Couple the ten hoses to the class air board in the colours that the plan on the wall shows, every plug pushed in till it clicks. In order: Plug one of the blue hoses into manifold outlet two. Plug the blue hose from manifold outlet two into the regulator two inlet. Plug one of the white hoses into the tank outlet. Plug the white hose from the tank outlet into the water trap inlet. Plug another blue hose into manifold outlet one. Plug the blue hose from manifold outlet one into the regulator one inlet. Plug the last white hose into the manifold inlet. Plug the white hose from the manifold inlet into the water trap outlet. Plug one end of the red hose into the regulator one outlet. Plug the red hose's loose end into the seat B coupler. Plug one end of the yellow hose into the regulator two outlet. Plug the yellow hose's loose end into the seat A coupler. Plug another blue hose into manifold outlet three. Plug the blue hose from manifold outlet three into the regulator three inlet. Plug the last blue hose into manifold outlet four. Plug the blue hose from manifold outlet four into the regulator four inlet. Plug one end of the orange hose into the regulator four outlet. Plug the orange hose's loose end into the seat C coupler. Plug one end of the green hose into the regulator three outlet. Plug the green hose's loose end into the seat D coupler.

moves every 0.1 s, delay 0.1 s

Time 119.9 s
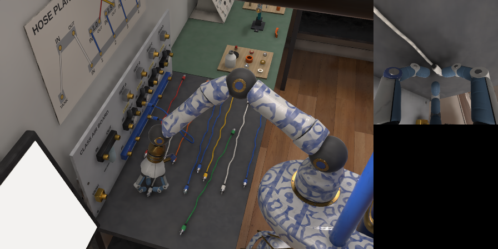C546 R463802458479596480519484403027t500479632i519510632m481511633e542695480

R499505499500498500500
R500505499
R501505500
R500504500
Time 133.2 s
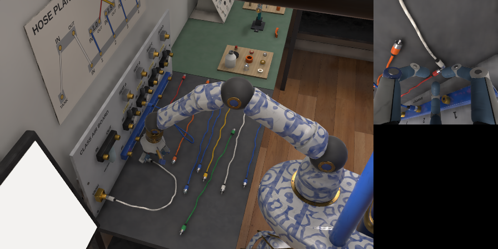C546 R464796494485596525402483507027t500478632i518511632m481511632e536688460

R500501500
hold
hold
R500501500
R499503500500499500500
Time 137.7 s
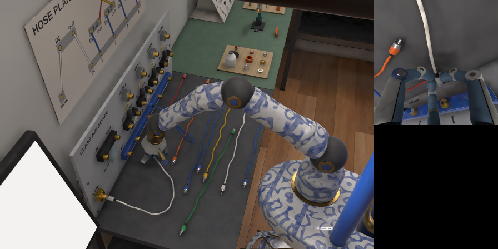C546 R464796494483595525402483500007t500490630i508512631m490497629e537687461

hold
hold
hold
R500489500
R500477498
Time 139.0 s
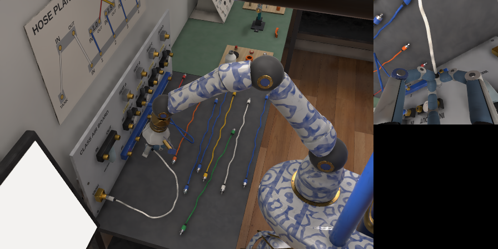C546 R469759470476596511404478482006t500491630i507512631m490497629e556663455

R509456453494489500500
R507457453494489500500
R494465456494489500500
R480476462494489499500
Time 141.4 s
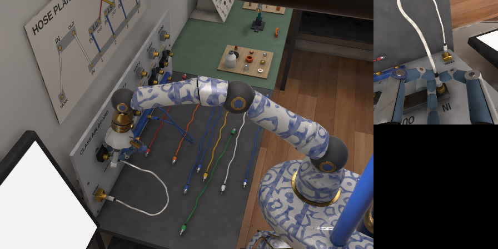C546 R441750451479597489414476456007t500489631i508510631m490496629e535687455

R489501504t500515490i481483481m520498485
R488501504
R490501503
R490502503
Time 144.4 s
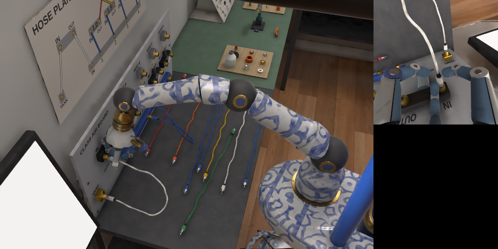C546 R443749451478597489414475456028t500479633i519511632m479511632e538683456

R512489494m492518505
R521491492500498499500m501502501
R531490493501494500500m509487496
R539493493502488500500m511484495
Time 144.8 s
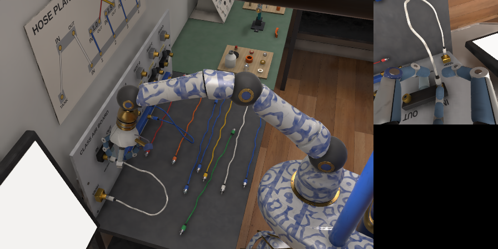C546 R449745449478597489415475454039t500479633i519511632m471527638e545673456

R547503497504479501500m508487495
R552515502505471502500
R551528510505467502500m502497499
R545538515505466503500
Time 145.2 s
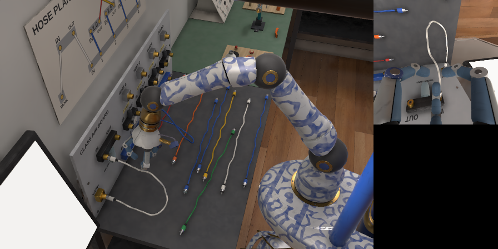C546 R469748448479597488435477428028t500479633i519511632m480512633e560662460

R541544517505466504500m501499500
R539545518504466504500
R537547518503466505500e510509534
R533548517503467506500e507515537
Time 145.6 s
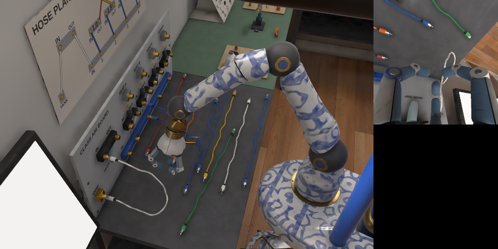C546 R486767455480597485479480404027t500479633i519511632m481511633e566662471

R527548513502470506500e501520535
R521546509501475504500
R514542507501485502500
R508537504500494501500
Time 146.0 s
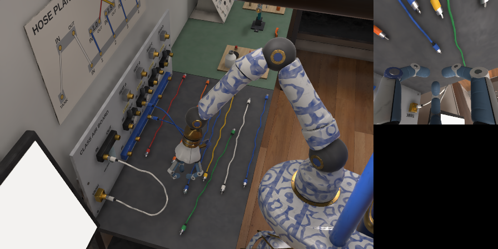C546 R496787460480596479520483403027t500479633i519511632m481511632e565671483

R504531501
R502524501
R501513501
hold
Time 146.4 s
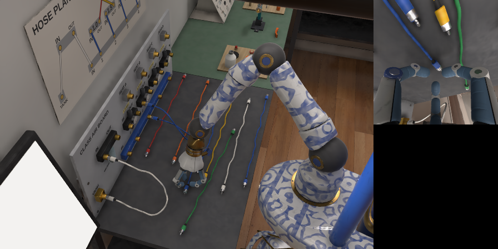C546 R498799461480595478522482404027t500479633i519511632m481511632e561677486

R500499500501500500500
R500499500
hold
R500500500
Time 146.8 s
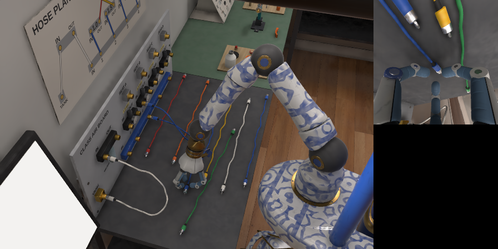C546 R498799461480596479522483404027t500479633i519511632m481511632e560677485

R499502500500501500500
R499504500
R499505499500501500500
R500506499500502500500
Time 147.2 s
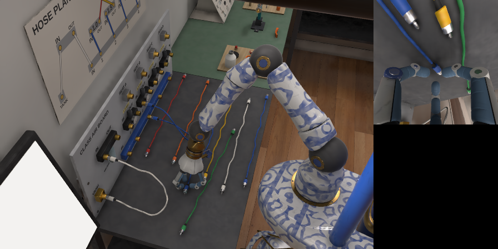C546 R497801461480596479521483404027t500479633i519511632m481511632e559677485

R500506499
R500506500500501500500
R500505500
R500504500
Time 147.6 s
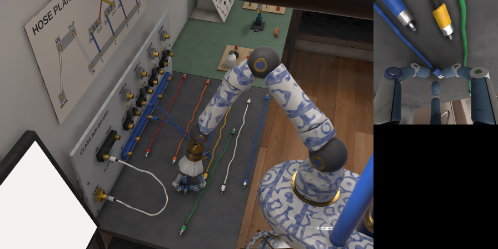C546 R497803460480596479519483403027t500479633i519511632m481511632e558678485

R500504500
R500504500
R500505500
R500505500
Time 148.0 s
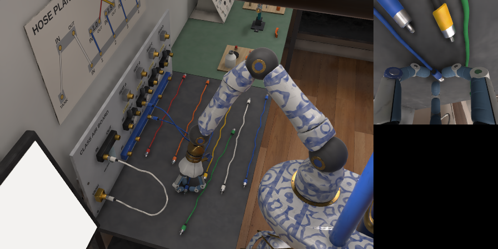C546 R497805460480596479519483403027t500479633i519511632m481511632e556680485

R500504500
R500499500t500499501
Rt500498501
Rt500498501
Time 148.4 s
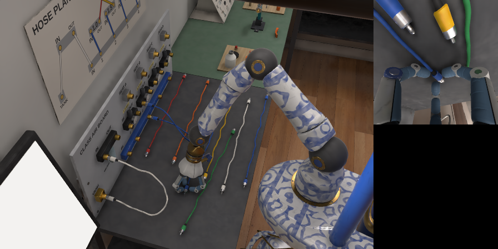C546 R497805461480596480519483403027t500479632i518511632m481511632e556680485

Rt500499500
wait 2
R501501499500502500500t500505500i496498500m504498500
hold
R501502499500502500500i496497500m504498500
Rt500503500i496497500m504497500
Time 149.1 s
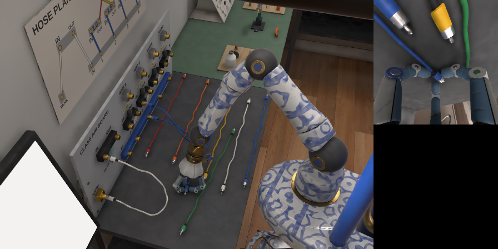C546 R497806460479596480518483403020t500483632i516509632m484509633e556679484

Rt500503501i498499500m504497500
Rt500501499i496498497m504498497
Rt500506495i488493491m512495491
Rt500514490i479488483m520490483
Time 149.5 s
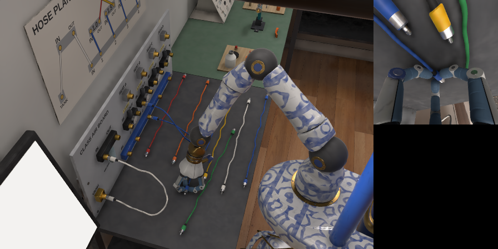C546 R497806460479596480517483403015t500485632i514509632m487506632e556679484

Ri479488484m520490484
Rt500510495i484490489m516494489
R500497500m514499492
R500493500i488486490
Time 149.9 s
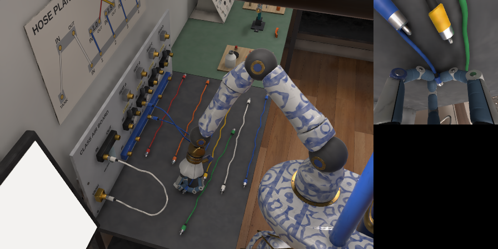C546 R497806460479596480517483403008t500489629i508512631m490497628e556679484

R500488500
R500484500
R500482500
R500482500
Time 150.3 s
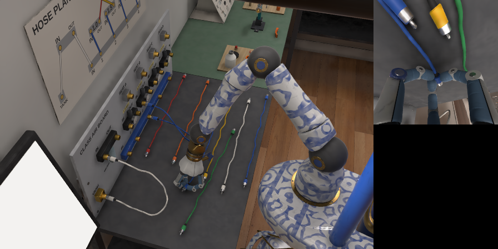C546 R498801460479596480517484403008t500489630i508512631m491497629e559676483

R500488500
hold
hold
hold
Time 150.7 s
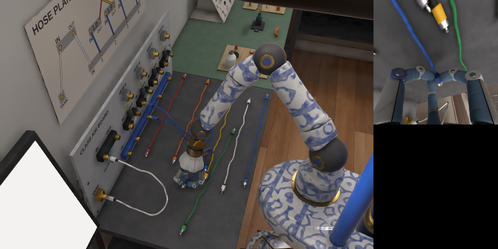C546 R498797460479596480517484403008t500489630i508512631m491497629e561674483

hold
hold
hold
R500488500
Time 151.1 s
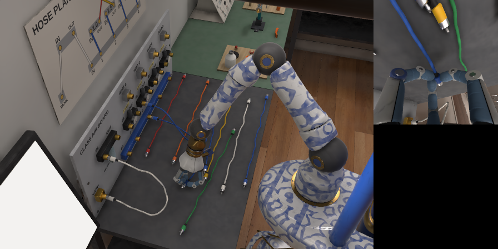C546 R498797460479596480517483403008t500489630i508512631m491497629e561674483

R499477499500501500500
R498467494500506500500
R492463490500512499500t500509494i486485487m515500490
R480463499500522499500i487485488m514501491
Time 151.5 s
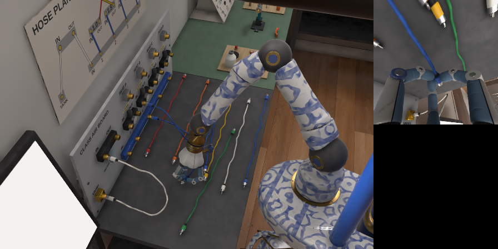C546 R497786459478596481511484402008t500489630i508512631m491497629e566666478

R469467514500529499500t500510493i486484486m516500489
R465469530499533498500t500511492i484483483m517499487
R466471541499534498500t500512491i483483482m518498486
R467475549499534499500
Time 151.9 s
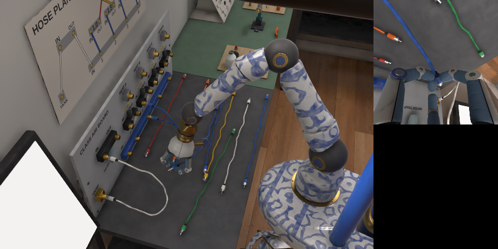C546 R484772467474596491469483406007t500489630i508512631m491497629e565663471

R469484551500534499500i484482483
R473503551500535499500
R478522548500534499500
R484537541500531500500
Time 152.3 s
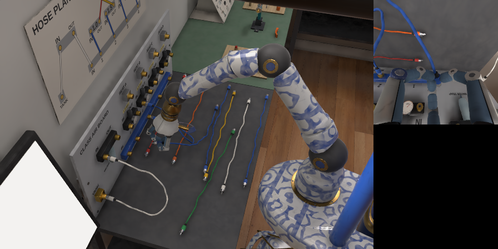C546 R473769488474597502428483433007t500489630i507512631m491497629e556670471

R489543532500526500500
R490541525500516500500
R488534521
R485524516
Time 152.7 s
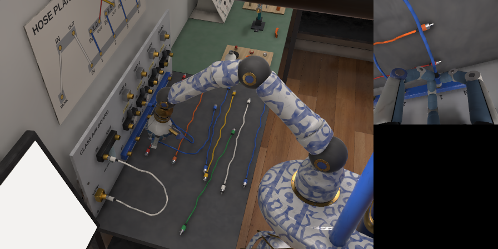C546 R468783500477597508411483458007t500489630i507512631m491497629e548680473

R484514510501500501500
R489506504
R496502501t500510493i487482485m517500488
Rt500508495i489483487m515501490
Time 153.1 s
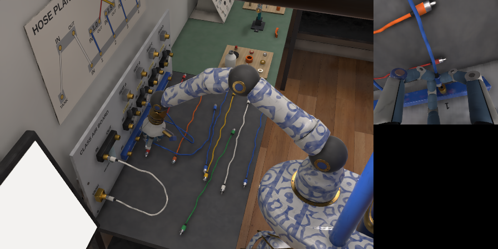C546 R462790505477597509411482459007t500489630i507512631m491497629e543689476

Rt500507496i491484489m513502492
hold
R498500501500498498500
R497500501499497497500
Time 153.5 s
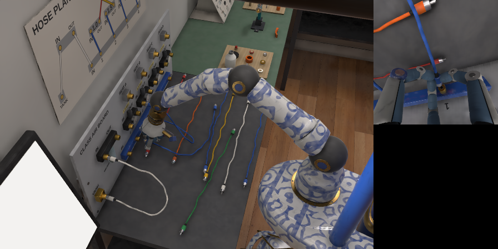C546 R462790505477597509411482458007t500489630i507512631m491497629e543689476

R496501501499496496500
R497501501499496496500
R496500501499497497500
R496500501
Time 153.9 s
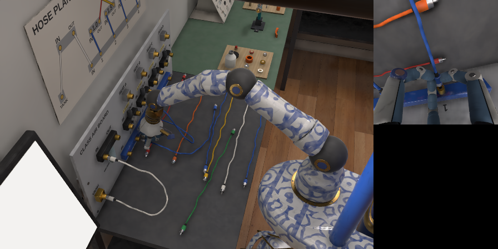C546 R461790506482598507412487454007t500489630i507512631m491497629e541694477

R496500502
R495500502
R493500502
R492499502t500508495i489483488m514502491
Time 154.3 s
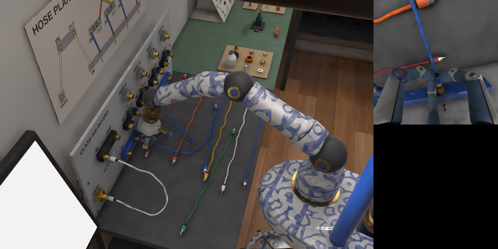C546 R459790506482598506413487453007t500489630i508512631m491496629e539696477

R490499503t500510493i487482485m516501489
R489500503t500512492i485482483m518501487
R489500502t500513491i483483482
R489500502i482485482m518500486
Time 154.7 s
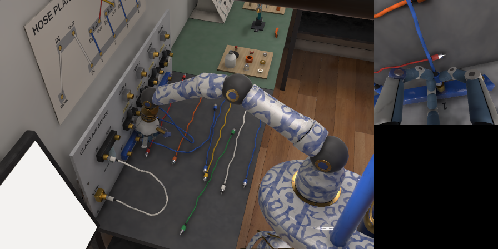C546 R458790507483598506412487453008t500487630i509509631m491495629e538699477

R491499501
R492499501
R495499500
R499499499
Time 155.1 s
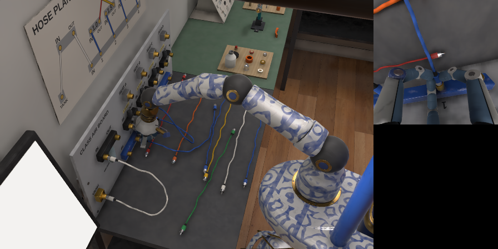C546 R457790507481598506413486454008t500487630i509510631m491495629e539698477

R501500499
R502500498
hold
hold
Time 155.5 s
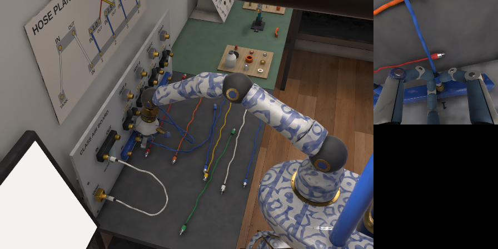C546 R457790507481598506413486453007t500489630i507511631m491496629e539697477

Rt500511493i486484485m516500488
Rt500508495i490486489m513502492
Rt500506497i492489492m508499494
Rt500502499i497496498m504500498
R500500500t500499500i500500501m501500500
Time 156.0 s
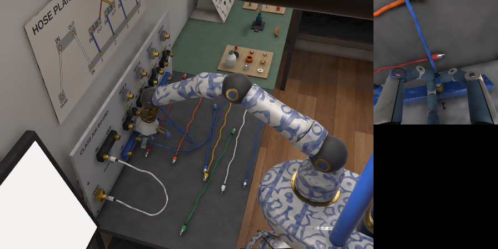C546 R457790507482598506413487453008t500488630i507512631m490496629e539697477

Ri501500500m499501500
R502500500t500498499i502500499
R504499499t500498499i502501499m498502499
R506497498t500494501i506501500m494506501
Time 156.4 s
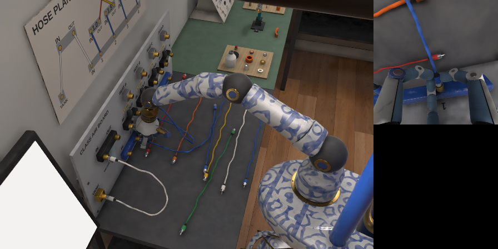C546 R458790507482598506413487453012t500486630i509513631m488496629e539696477

R508492497t500494502i509500501m490510502
R511488496t500495502i508499501m492514503
R514487492t500497501i505498501m496510502
R517487486m500505502
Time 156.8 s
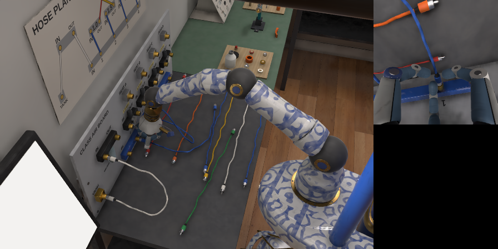C546 R461787505482598506413487453025t500480632i517513632m480507631e541692477

R523485478500502500500
R529481472500505500500
R536477469500512500500m501500500
R543474469500520500500
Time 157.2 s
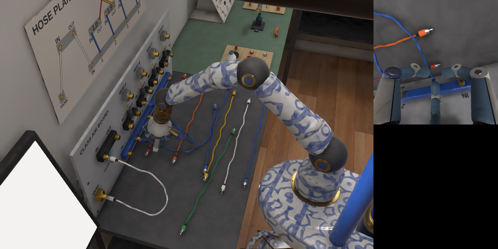C546 R472780495481598508410486458027t500479632i518511632m481510633e548678472

R549472480501526500500
R552471496501529500500
R548476519501530500500
R542483538501529499500
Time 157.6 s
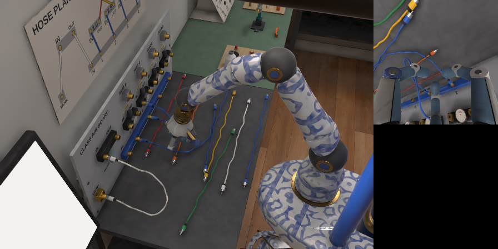C546 R494768491484597517401484499027t500479632i518511632m481510633e564658457

R537491550501529499500
R534497555502530499500
R530504557502530499500
R526509557502529499500
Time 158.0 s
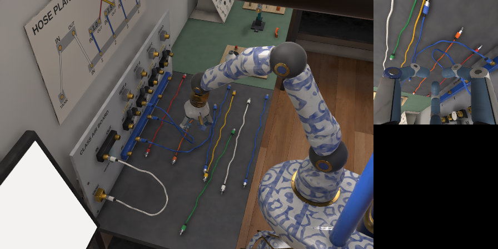C546 R509766513493597523409484539027t500479632i518511632m481510633e567658460

R524514558502529499500
R523515557503528499500
R522516558503528499500
R522517558503529499500
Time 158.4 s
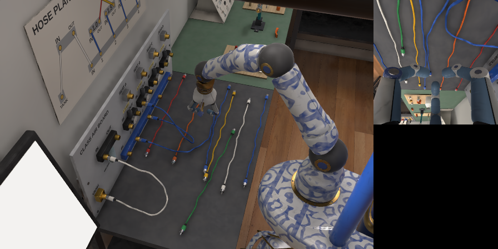C546 R520772537505597526433484572027t500479632i518511632m481510633e560666470

R523519558502529499500
R522521556502526499500
R519526550502518499500
R515532540502510500500
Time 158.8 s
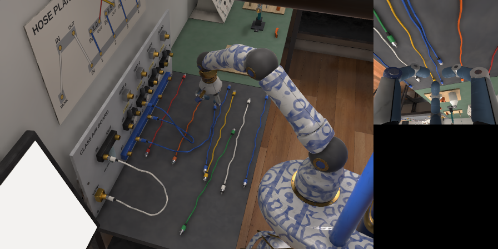C546 R529781560516596523463484591027t500479632i518511632m481510633e555681484

R510536527
R506535515501501500500
R502530506
R500525502
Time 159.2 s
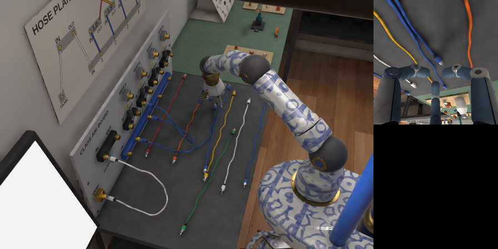C546 R533795568518596523467484593027t500479632i518511632m481510633e553692492

R499514501
R500505500
hold
hold
